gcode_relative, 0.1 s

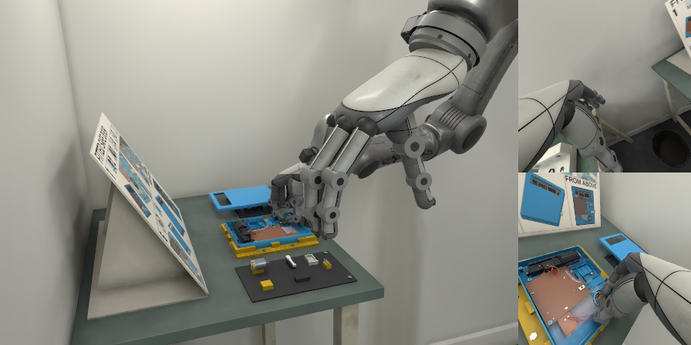R 521 -456 18, 16 10 -98, 34 -94 -4, 0, tips 18 39 123, 19 62 124, 7 47 75, -11 44 66. L 673 49 252, 0 0 -100, -100 0 0, 104, tips 9 10 133, 25 -112 135, 6 -113 135, -11 -113 131. Base. Camera 924 383 410, -36 -89 -29, -92 39 -4

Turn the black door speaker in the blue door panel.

T1 G91 G1 X0.0 Y0.0 Z0.0 A0.0 B0.0 C-0.7 S0.0
T1 M100 (thumb) 0.0 -1.1 0.9
